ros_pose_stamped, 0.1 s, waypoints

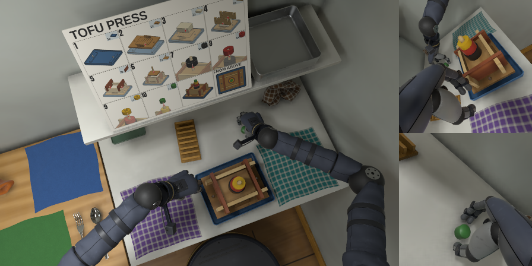R 634 -219 17, 0 0 -100, 100 0 0, 46, tips 15 17 124, 24 77 126, 7 77 125, -10 40 66, -21 39 60. L 457 75 163, 0 0 -100, -12 99 0, 26, tips 15 -27 124, 24 -67 126, 7 -67 125, -10 -40 66, -22 -39 59. Base. Camera 341 84 1180, 28 -11 -96, -33 -94 1
right_pose: {position: {x: 0.6337, y: -0.2186, z: 0.0170}, orientation: {x: 0.706, y: 0.708, z: -0.002, w: 0.001}}
right_gripper: {position: 0.0456}
right_thumb: {thumb_x: 0.0153, thumb_y: 0.0167, thumb_z: 0.1239}
right_index: {index_x: 0.0237, index_y: 0.0773, index_z: 0.1259}
right_middle: {middle_x: 0.0066, middle_y: 0.0773, middle_z: 0.1249}
right_ring: {ring_x: -0.0097, ring_y: 0.0401, ring_z: 0.0664}
right_little: {little_x: -0.0213, little_y: 0.0392, little_z: 0.0598}
left_pose: {position: {x: 0.4568, y: 0.0747, z: 0.1626}, orientation: {x: -0.061, y: 0.998, z: 0.001, w: 0.001}}
left_gripper: {position: 0.0256}
left_thumb: {thumb_x: 0.0147, thumb_y: -0.0266, thumb_z: 0.1243}
left_index: {index_x: 0.0241, index_y: -0.0672, index_z: 0.1256}
left_middle: {middle_x: 0.0067, middle_y: -0.0672, middle_z: 0.1255}
left_ring: {ring_x: -0.0101, ring_y: -0.0402, ring_z: 0.0656}
left_little: {little_x: -0.0217, little_y: -0.0394, little_z: 0.0593}
base: {forward: 0.0000, left: 0.0000, turn_left: 0.000}

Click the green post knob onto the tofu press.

right_pose: {position: {x: 0.6337, y: -0.2188, z: 0.0175}, orientation: {x: 0.706, y: 0.708, z: -0.001, w: 0.001}}
right_gripper: {position: 0.0359}
right_thumb: {thumb_x: 0.0153, thumb_y: 0.0247, thumb_z: 0.1239}
right_index: {index_x: 0.0237, index_y: 0.0674, index_z: 0.1249}
right_middle: {middle_x: 0.0066, middle_y: 0.0693, middle_z: 0.1249}
right_ring: {ring_x: -0.0097, ring_y: 0.0401, ring_z: 0.0665}
right_little: {little_x: -0.0212, little_y: 0.0392, little_z: 0.0598}
left_pose: {position: {x: 0.4561, y: 0.0738, z: 0.1625}, orientation: {x: -0.061, y: 0.998, z: 0.000, w: 0.001}}
left_gripper: {position: 0.0254}
left_thumb: {thumb_x: 0.0149, thumb_y: -0.0264, thumb_z: 0.1243}
left_index: {index_x: 0.0241, index_y: -0.0673, index_z: 0.1256}
left_middle: {middle_x: 0.0067, middle_y: -0.0673, middle_z: 0.1255}
left_ring: {ring_x: -0.0102, ring_y: -0.0411, ring_z: 0.0648}
left_little: {little_x: -0.0214, little_y: -0.0394, little_z: 0.0594}
base: {forward: -0.0008, left: 0.0000, turn_left: 0.000}
